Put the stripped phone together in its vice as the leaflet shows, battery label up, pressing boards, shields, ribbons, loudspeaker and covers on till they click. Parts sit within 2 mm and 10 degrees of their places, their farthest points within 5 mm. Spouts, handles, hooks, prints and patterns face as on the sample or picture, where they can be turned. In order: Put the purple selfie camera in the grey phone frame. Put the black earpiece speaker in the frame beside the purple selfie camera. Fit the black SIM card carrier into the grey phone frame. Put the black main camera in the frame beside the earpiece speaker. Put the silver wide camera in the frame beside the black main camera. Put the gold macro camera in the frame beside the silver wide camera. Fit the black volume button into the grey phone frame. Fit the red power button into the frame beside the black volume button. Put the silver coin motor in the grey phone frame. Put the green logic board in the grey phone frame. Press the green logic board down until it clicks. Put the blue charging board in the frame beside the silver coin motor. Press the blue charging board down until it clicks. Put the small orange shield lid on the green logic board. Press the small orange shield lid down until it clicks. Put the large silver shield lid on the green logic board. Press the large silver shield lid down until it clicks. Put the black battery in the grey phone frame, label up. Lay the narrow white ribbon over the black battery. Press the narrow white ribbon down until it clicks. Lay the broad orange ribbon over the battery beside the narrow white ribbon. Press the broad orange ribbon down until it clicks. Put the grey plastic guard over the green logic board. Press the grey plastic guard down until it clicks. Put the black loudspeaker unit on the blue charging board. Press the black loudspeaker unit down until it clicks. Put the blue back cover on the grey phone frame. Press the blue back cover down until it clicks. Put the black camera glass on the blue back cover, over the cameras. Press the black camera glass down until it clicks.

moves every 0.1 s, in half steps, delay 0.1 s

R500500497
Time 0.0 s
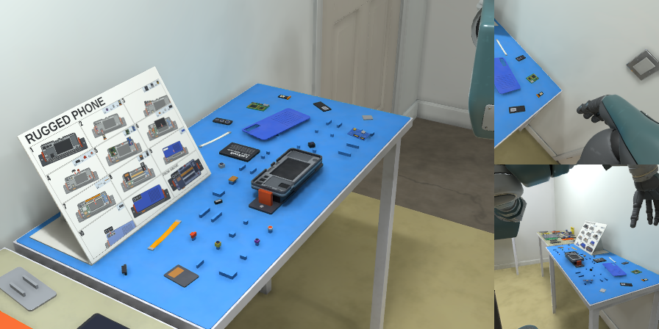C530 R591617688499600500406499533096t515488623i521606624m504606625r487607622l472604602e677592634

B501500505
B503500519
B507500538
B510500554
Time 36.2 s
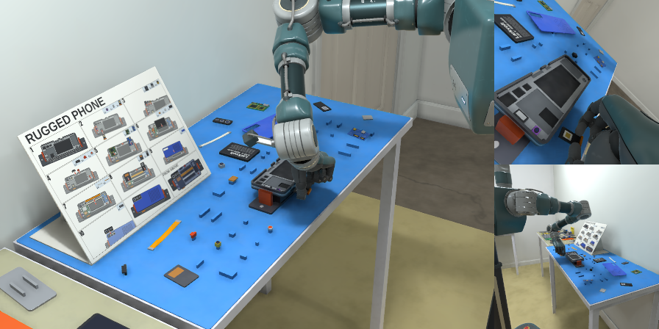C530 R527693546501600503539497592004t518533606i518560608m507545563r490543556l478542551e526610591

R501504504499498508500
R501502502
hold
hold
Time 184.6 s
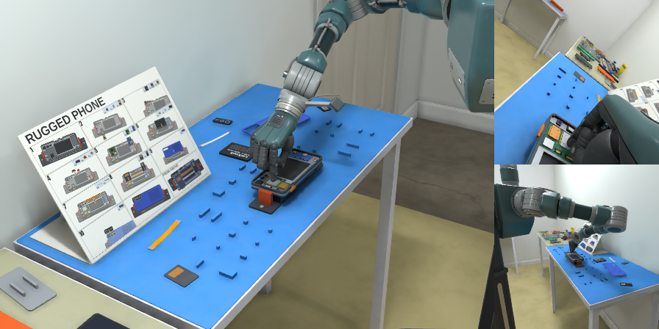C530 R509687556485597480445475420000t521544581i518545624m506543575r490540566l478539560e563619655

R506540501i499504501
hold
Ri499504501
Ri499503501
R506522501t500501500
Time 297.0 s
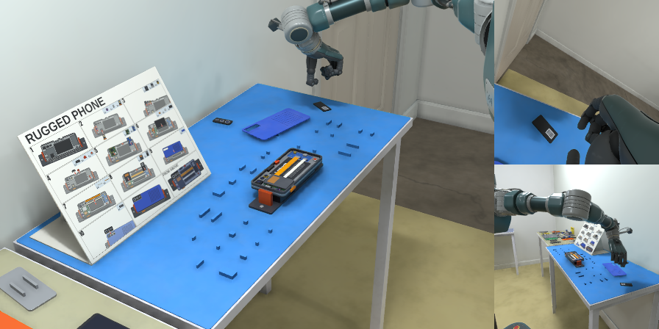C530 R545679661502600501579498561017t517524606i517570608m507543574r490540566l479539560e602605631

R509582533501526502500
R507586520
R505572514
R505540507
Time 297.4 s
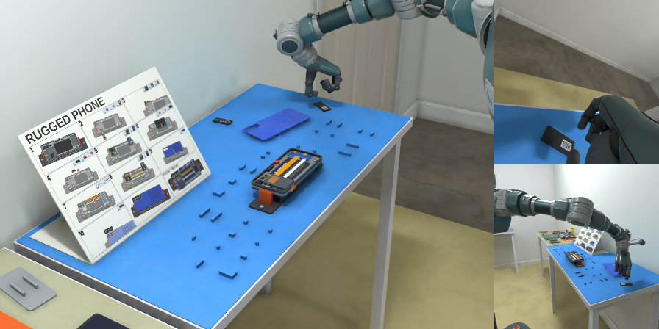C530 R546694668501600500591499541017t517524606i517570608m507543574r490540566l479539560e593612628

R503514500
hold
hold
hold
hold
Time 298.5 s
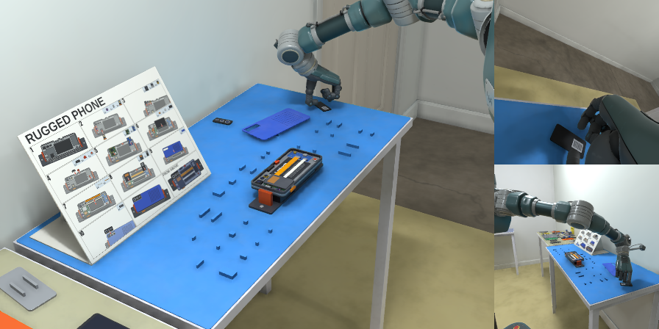C530 R547699669501600501591499542017t517524606i517570608m507543574r490540566l479539560e591614627

R501520502
R503518500
R502512499
hold
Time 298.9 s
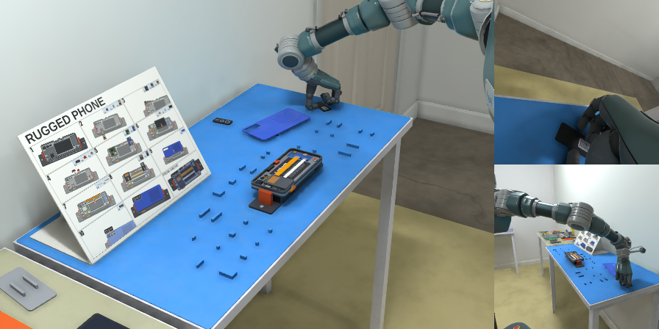C530 R547702670500600501591499541017t517524606i517570607m507543574r490540566l479539560e590616627

hold
Rt501502501i500498501
Rt501504501i500495501
hold
Rt501504500i501495500
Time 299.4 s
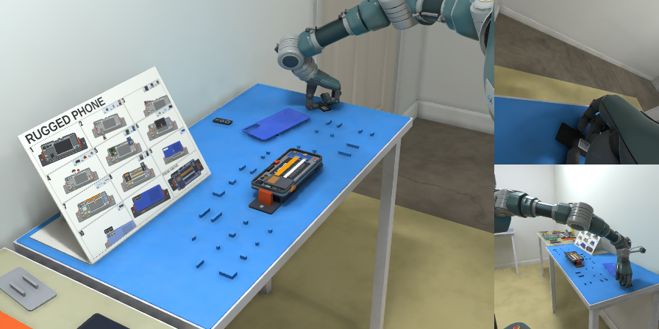C530 R547702670500600501591499541013t517526606i517566608m507543574r490540566l479539560e589616627

Ri500495500
Rt500499500i500498500
Rt500503498i501495498m500500498r500500498l500500498
Rt500507497i501493496m500500497r500500497
Rt501508497i502492496m500500497r500500497l500500497
Rm500500497r500500497
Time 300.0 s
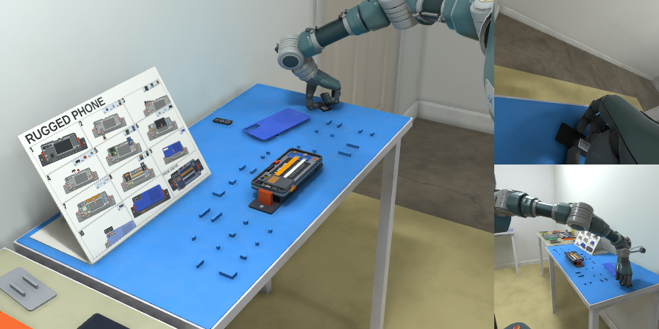C530 R547702670500600501591499541012t517527606i518565607m507543572r490540565l479540558e589616627

Rm500500497r500500497l501501498
Rt500507497i501491496m500500497r500500497l501501498
hold
R500500497m500500497r500500497l500500498e497494500
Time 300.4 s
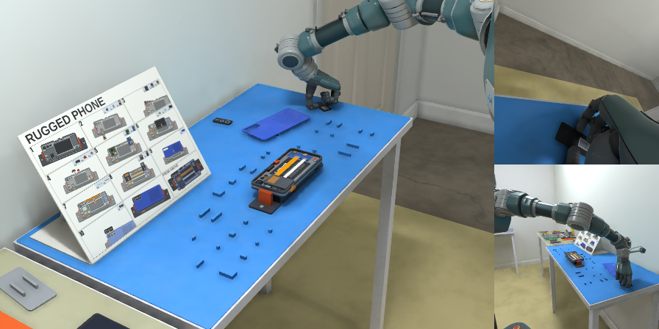C530 R547702670500600501591500541011t518528606i518565607m507543569r490540561l479540555e589616627

R501474494e505482507
R501444487499498498500m500500497r500501497l500500498
R499418478499490498500
R496412471499478498500m500501498l500501498
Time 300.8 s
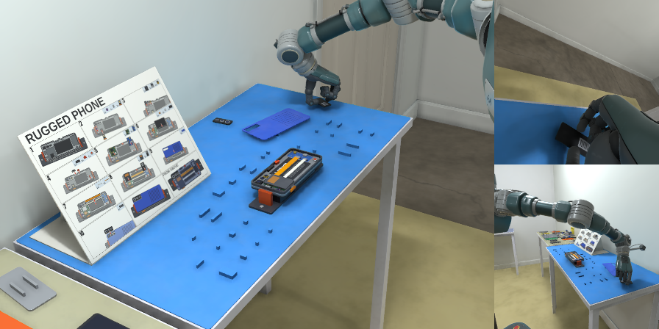C530 R547697669501600501591499542011t517528607i518565607m507543565r490540558l479540553e592612628

R493438459500458500500
R491470450500442500500m500501499r499501499
R488492445500434500500
R488500445500432500500
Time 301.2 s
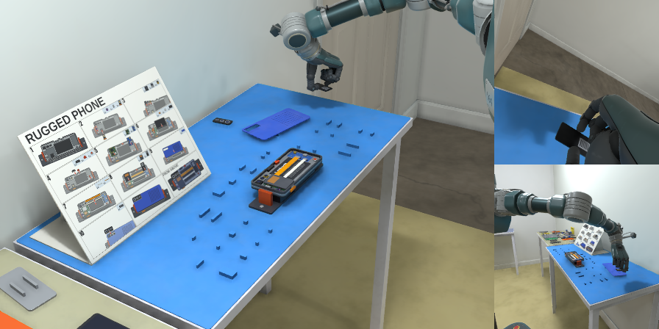C530 R545684661501600501576499565012t517528607i518565607m507544563r490541557l478541551e602606631

R489502446500430500500r500502499
R489502446498432501500
R489502446498432501500
R488500445498432501500
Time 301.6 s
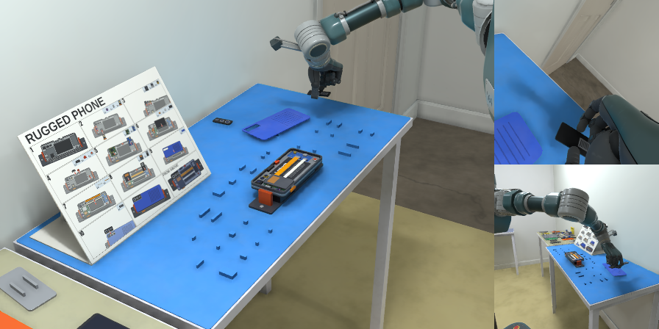C530 R542683650500600502535498594012t517528607i518565607m507545563r490543556l478541551e611605632

R489500446500432500500
R488502448500432500500
R488502448500432500500
R488500448498432501500
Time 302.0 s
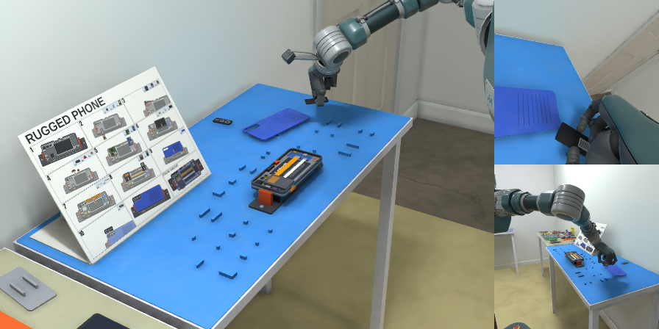C530 R540683639499600502485498599012t517528607i518565607m507545563r490543556l478541551e619603633

R489500446498432501500
R489502446498432501500e537496496
R488502448498432501500
R488500448498432501500
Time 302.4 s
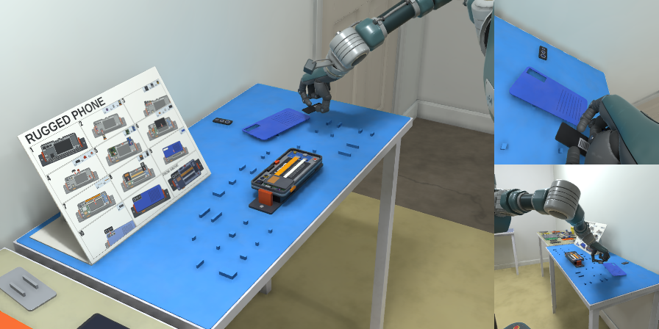C530 R537683628499600501439498579012t517528607i518565607m507545563r490543556l478541551e625601632

R488500448500432500500
R488502448500432500500
R488500448498432501500
R488500448498432501500
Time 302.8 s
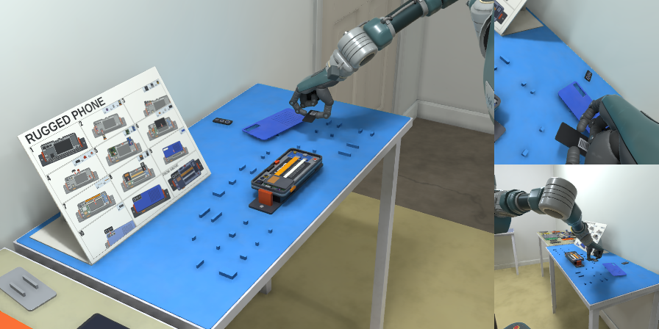C530 R534683617498600501408498540012t517528607i518565607m507545563r490543556l478541551e629600632

R488500448498430501500
R486502446498430501500
R486500446500430500500
R486502446500430500500
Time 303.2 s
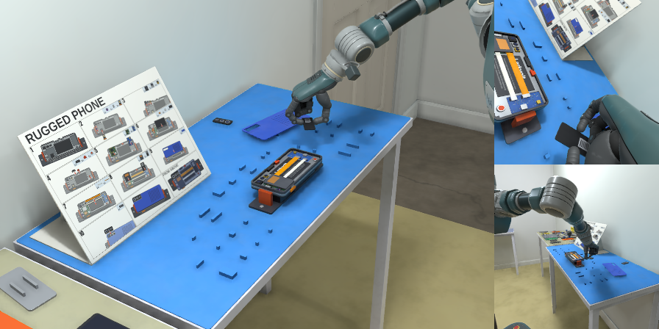C530 R531683606498600499400498491012t517528607i518565607m507545563r490543556l478541551e628600632

R486502446498430501500
R488502445498430501500
R487504443500432500500e448518502
R487508443500436500500e438516499
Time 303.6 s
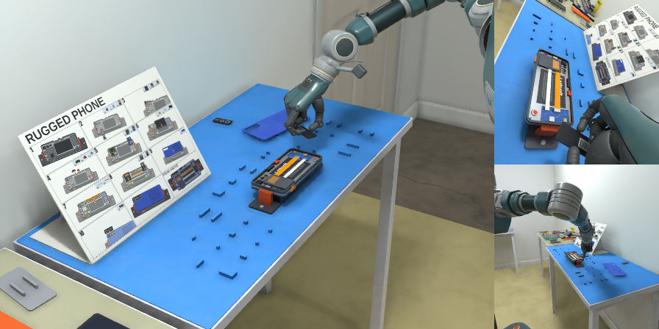C530 R529683595498600498417498444012t517528607i518565607m507545563r490543556l478541551e620603633

R489526449498454501500e442514497
R493540459498474501500
R497530478
R500512490
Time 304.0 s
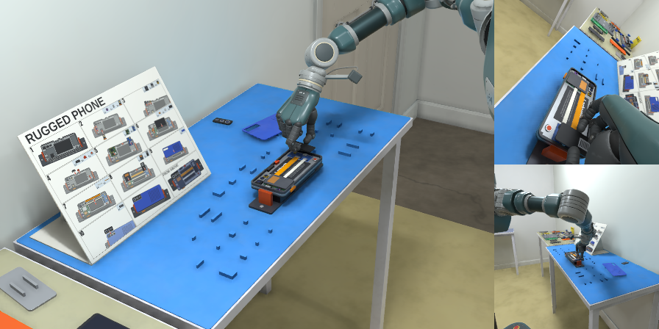C530 R526688585498600498441497419012t517528607i518565607m507545563r490543556l478541551e609606632

hold
hold
R500500500503496500500
R500502500
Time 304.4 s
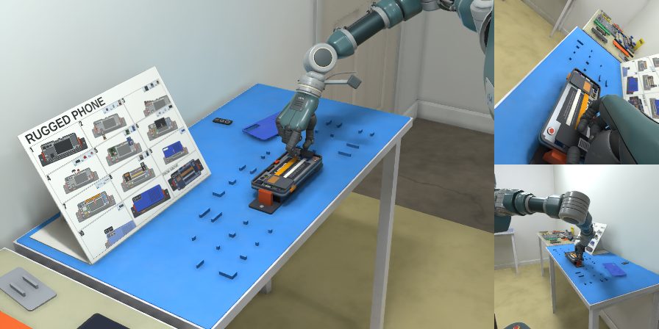C530 R526689583498600497441497419012t517528607i518565607m507545563r490543556l478541551e608607632

R499504498
R502506499500498500500
R502506499
R502506499500500500500
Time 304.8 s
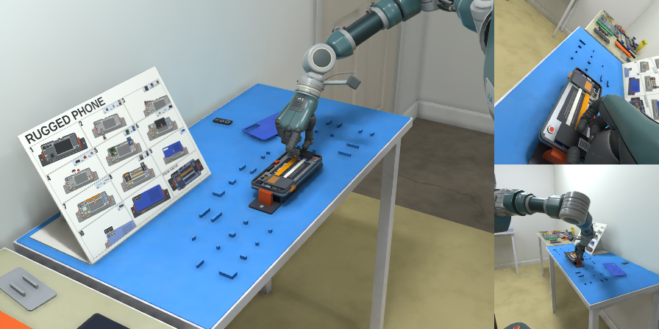C530 R525690584498600499443498418012t517528607i518565607m507545563r490543556l478541551e607607632

hold
hold
hold
Rt500504498i501495498
Rt499500500i500499500
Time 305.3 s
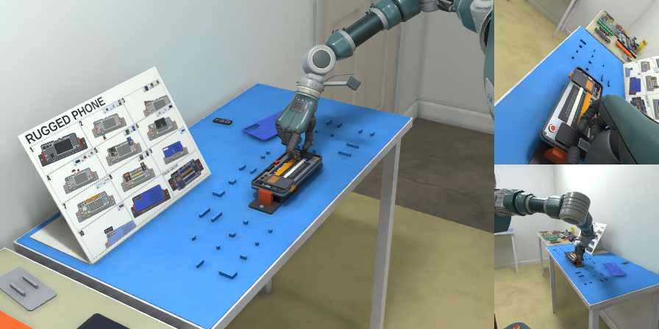C530 R525691584498600498443498418012t517528607i518565607m507545563r490543556l478541551e607608632

Rt500499500i500501500
Rt500498500i500502500
Rt500497500i500503500
Rm500499504r500499502l501498502
